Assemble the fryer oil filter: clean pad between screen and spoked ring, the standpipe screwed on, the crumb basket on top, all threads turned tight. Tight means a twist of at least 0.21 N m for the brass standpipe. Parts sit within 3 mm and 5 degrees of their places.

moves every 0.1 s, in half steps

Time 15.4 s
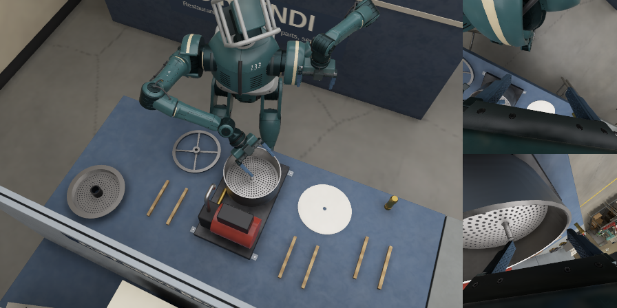C561 R519848432562567460573469561104e417788475 L569799493499600500599501488110e616763548

L502500494497500501500
L508504484494498504500
L518508468491496507500
L529512451485494512500e526534493
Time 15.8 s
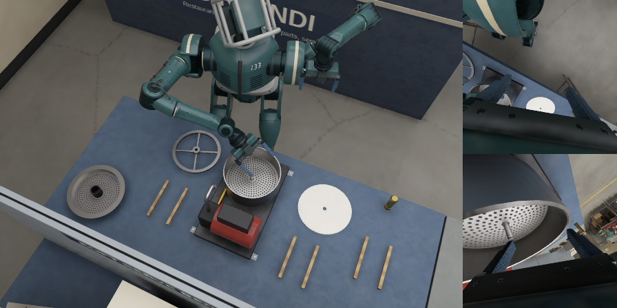C561 R519848432562567460573469561104e417788476 L571800488495600495599504490110e618766547

L537516435478492513500e533546491
L544522420475492516500e540558483
L549532407472492517500
L549542397471492515500
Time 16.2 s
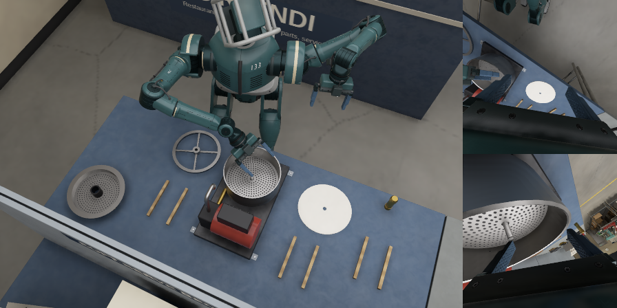C561 R519848432562567460573469561104e417788476 L581806470484596476599515494110e627778544

L546550387470494512500e538580456
L537560382471496510500e533588444
L524568377470500506500e526588435
L509572378471504502500e517580432
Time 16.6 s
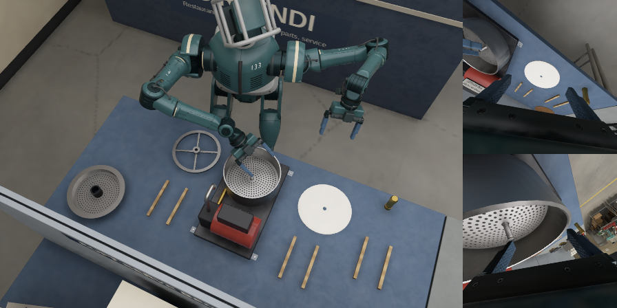C561 R519848432562567460573469561104e417788476 L588819445478587456597521492110e634796532

L492572382473506498500e508574426
L477568389472510494500e500564425
L461562398474514490500e492558424
L450554409474516488500e487550427
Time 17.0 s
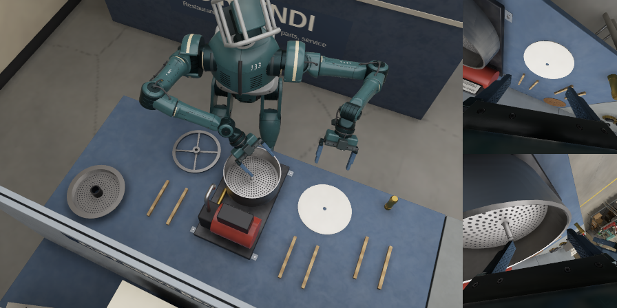C561 R519848432562567460573469561104e417788476 L582833422477579443597514481110e634810516

L444544422476516489500e484538434
L443534436479516488500e480526439
L448526451483514489500e483520453
L459518466486512491500e485512465
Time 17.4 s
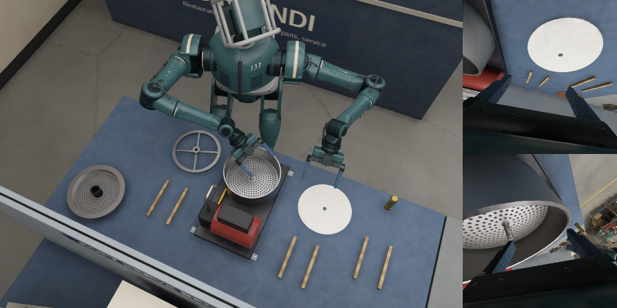C561 R519848432562567460573469561104e417788476 L571841409477572435595503469110e630817503

L473510480491508495500
L486504491494504498500
hold
hold
hold
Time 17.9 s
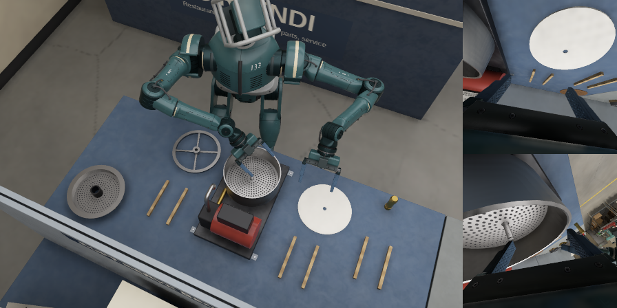C561 R519848432562567460573469561104e417788476 L569842407476571433594500466110e629818500

R500474500 L498524495500492500500
R496446500499500502500 L493550491500482500500
R473432505499504504500 L490570488500474500500
R444436513497508503500 L490576488500470500500
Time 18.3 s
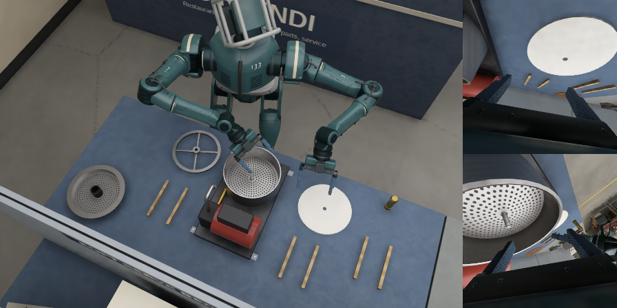C561 R518841432562568460573470561104e415783479 L568849405482571432597500475110e627822498

R406456518496514505500e428466556 L491566490500476500500
R380478524497518509500e415476569 L494546493500482500500
R368488528496520511500e410488577 L497522497
R366490529496520511500e409500586
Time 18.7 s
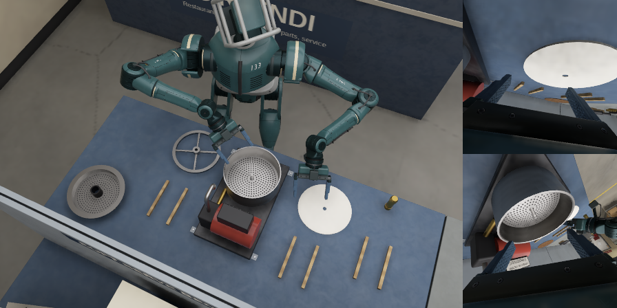C561 R493832437552569450582477552104e397778493 L566861403494571430600500492110e624827494

R364492528496520511500e412510593 L500502500
R364492528498520510500e419520598
R364492528498522510500e426530603
R364492528498522512500e433542605
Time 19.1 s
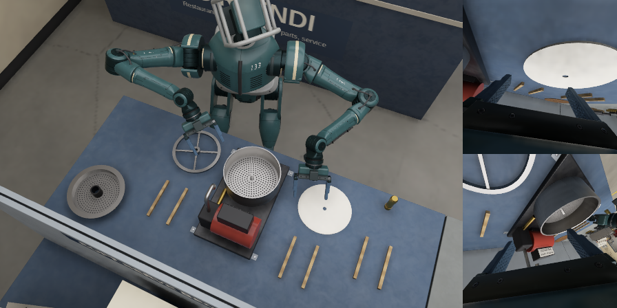C561 R464830443538571441591484539104e379782514 L566862403494571430600500491110e624827494

R364492528498522512500e443552607
R362490528500520513500
R362490528500520513500
R364490528500522513500
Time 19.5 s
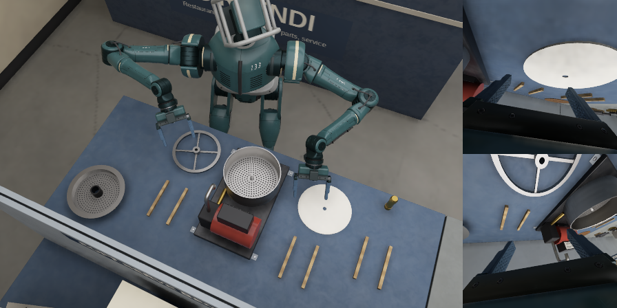C561 R435827450523573435596492526104e368796536 L566862403494571430600500491110e624827494

R370492529500522511500
R380492526500518511500
R405494520501514509500
R435496514502510507500
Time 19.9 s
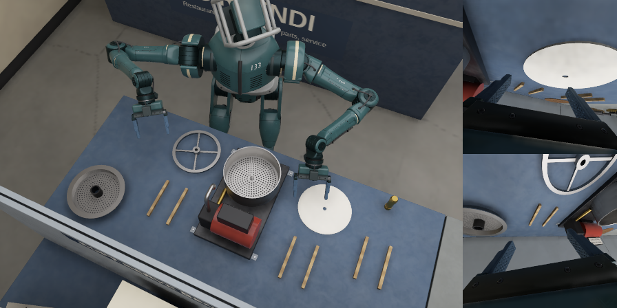C561 R411826455510574433599499513104e367811551 L566862403494571430600500491110e624827494

R466498506
R487500500501504503500
hold
hold
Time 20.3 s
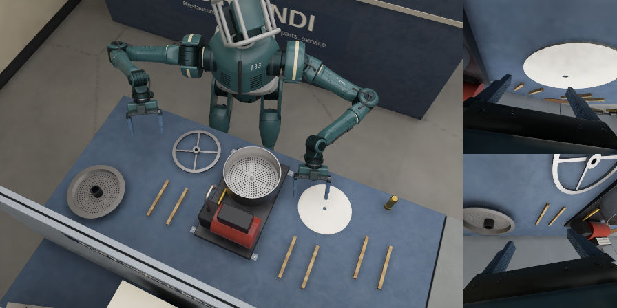C561 R406825456506574433599501510104e367812552 L566862403494571430600500491110e624827494

L500512483
L498526465
L499538463
R500500500 L500536472497500501500
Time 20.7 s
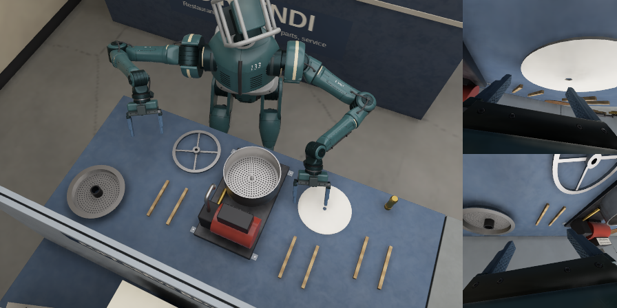C561 R406825456506574433599501510104e367812552 L566866397494571430600500491110e621829491

L499530485
L500524494
L500514500
L500504500
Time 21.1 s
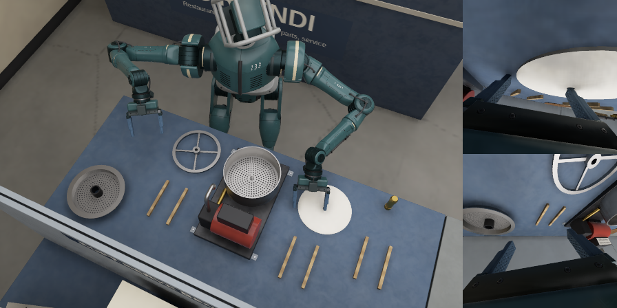C561 R406825456506574433599501510104e367812552 L566871395493570429600501492110e620831490

hold
hold
L500504500501500498470
hold
hold
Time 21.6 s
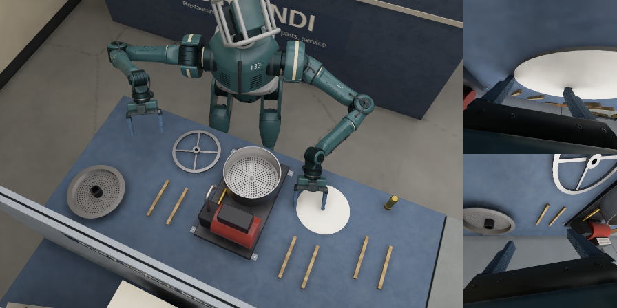C561 R406825456506574433599501510104e367812552 L566871395493570429600501491097e620832490

hold
L502504501
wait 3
L502480501
L499456504502500501500
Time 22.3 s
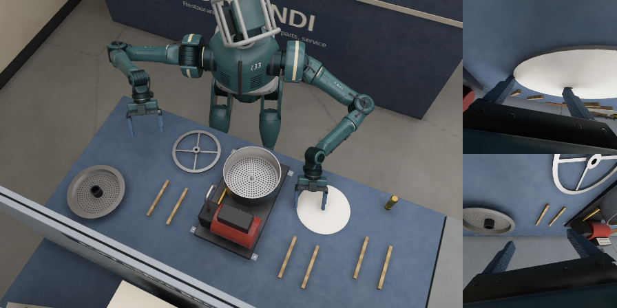C561 R406825456506574433599501510104e367812552 L566870395494570429600500492096e620831490

L482432508500504506500
L468424518502510511500
L455418524503516514500
L448418530504518518500
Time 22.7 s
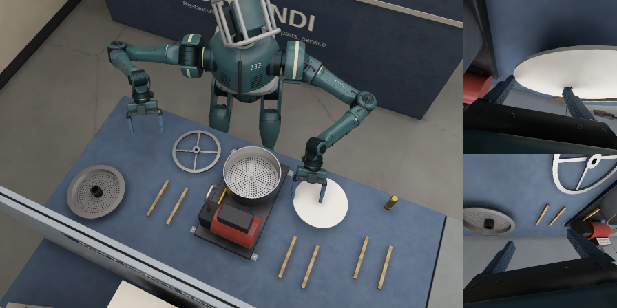C561 R406825456506574433599501510104e367812552 L560854399484570431599508485096e622827490

L443420532505518521500
L443420534506518519500
L441418532506520519500
L441418532506520519500
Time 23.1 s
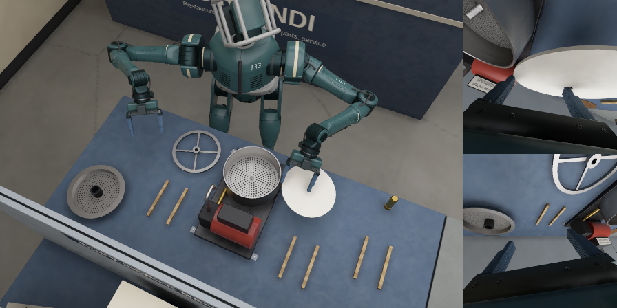C561 R406825456506574433599501510104e367812552 L547837406464569437593523472096e621823488

L441420532508520520500
L441422533509520521500
L436428536509522521500
L431436536509522521500e477488470
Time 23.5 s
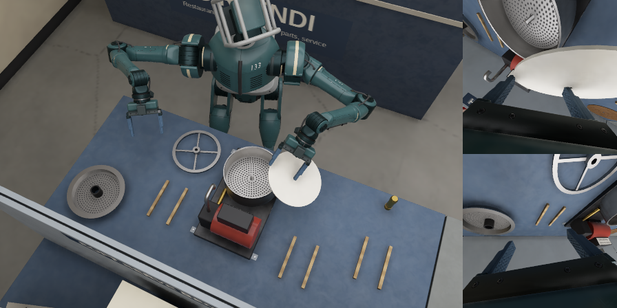C561 R406825456506574433599501510104e367812552 L534820414445566449583538460096e617820482

L426446539511522521500e475488469
L423456540512520519500e466494464
L419470540513520518500e463504463
L419480540515522518500e463508467
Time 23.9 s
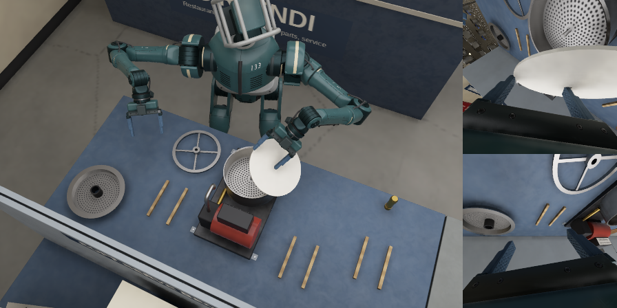C561 R406825456506574433599501510104e367812552 L518810422429561464570553452096e610819475

L420496538514522520500
L427514537516522519500
L449538528517524517500
L473554516515522516500
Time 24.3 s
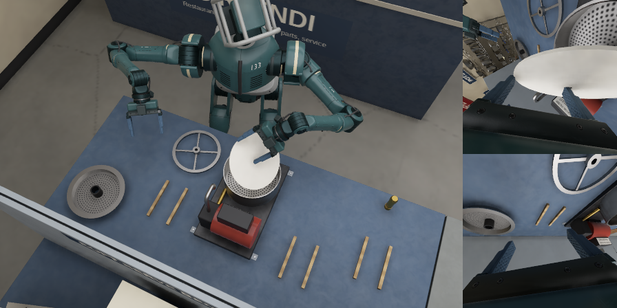C561 R406825456506574433599501510104e367812552 L503813430417553484553568449096e604824470

L491554507512514513500
L499542504508510507500
L502520501
L503506499
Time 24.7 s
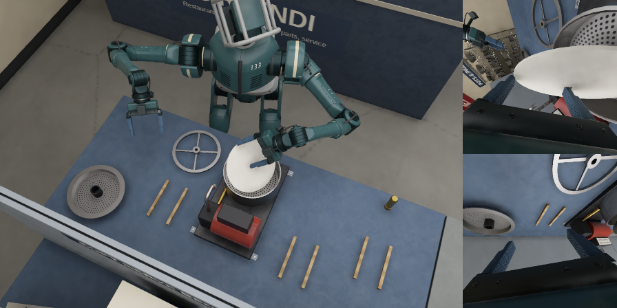C561 R406825456506574433599501510104e367812552 L502822431412548495544574449096e604832472

hold
hold
hold
L501514498
L503528497498500499500
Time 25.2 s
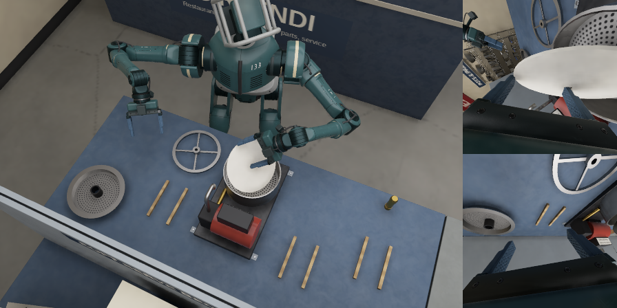C561 R406825456506574433599501510104e367812552 L502823431413548495544574449096e604832472

L503538499495500496500
L499540502490500492500
L495538507483500487500
L495534509478500483500
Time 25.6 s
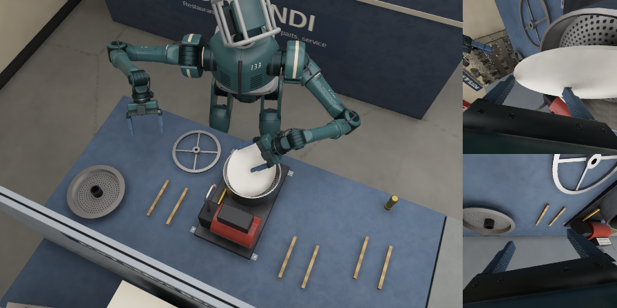C561 R406825456506574433599501510104e367812552 L502831431415552491548567444096e605834474

L495532509479500482500
L495530509479500482500
L495530509477500481500
L495530507477502481500
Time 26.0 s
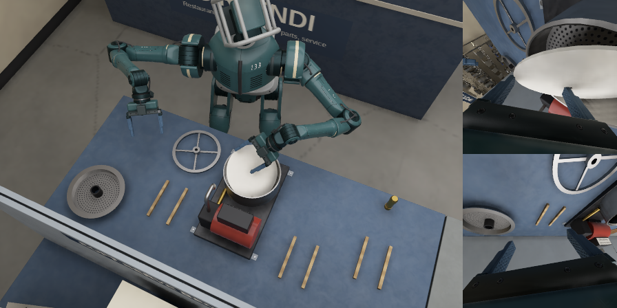C561 R406825456506574433599501510104e367812552 L500838432423561481556550434096e605833474

L495532507478502483500
L496530505482500485500
L497526503489500490500
L499520504493500495500
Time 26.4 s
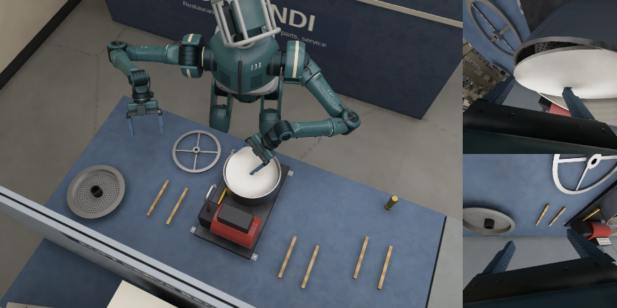C561 R406825456506574433599501510104e367812552 L500844433430567473561535429096e604833473

L499512502
hold
hold
L500500500501500498510
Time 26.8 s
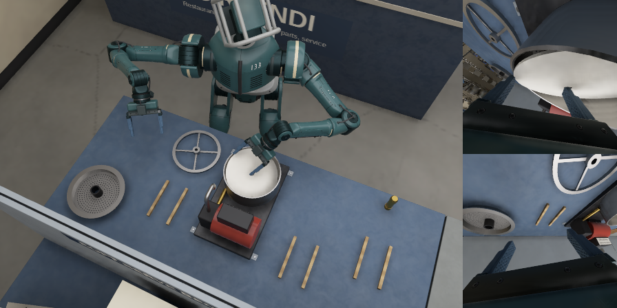C561 R406825456506574433599501510104e367812552 L499846434431567472561533428096e604834473

L500500500500500500508
L500500500500500500500
hold
hold
hold
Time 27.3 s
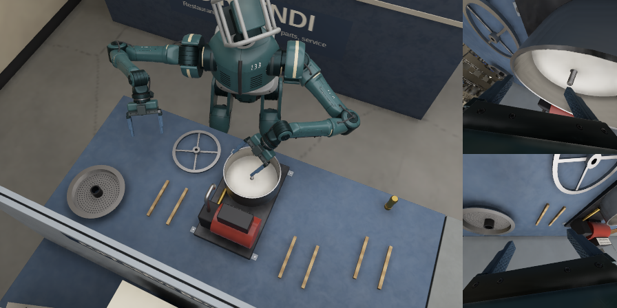C561 R406825456506574433599501510104e367812552 L499846434431567472561533428104e604834473

R478508483504510500468 L501472498500500500460
R453518466509520499500 L498442499500500500460
R430528448513530499500 L490420505499502497463
R412532438515540499500 L473412516498504493500
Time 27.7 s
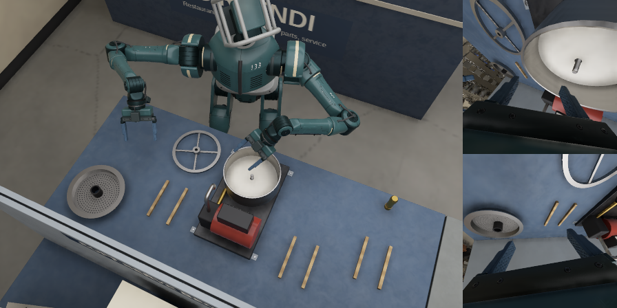C561 R398829449498578438600500497104e366808548 L499835434431567472561533428077e602829470

R404534432516544497500e505450440 L442422536498508489500
R400536429517546495500e510446433 L412440555495512483500
R399536428515546495500 L395466566494514481500e389440444
R402540432515546495500e520462416 L391486569494514483500
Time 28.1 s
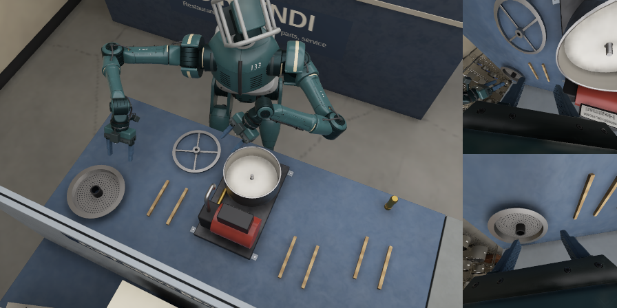C561 R377837434482586452593499464075e368797533 L482822445437574476558524422058e583817458

R405544433515546493500e526476407 L393512569494514483500
R410550432514546490500 L398536567494516481500
R418552440512544490500 L413566557492516480500
R430552448510538491500 L432590545492516482500
